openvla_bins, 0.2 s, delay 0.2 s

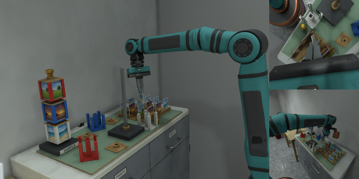R 32 6 1325, 12 99 1, -96 12 -25, 1. Camera 520, -6 -96 -26

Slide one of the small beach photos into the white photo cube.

129 133 113 131 172 141 0
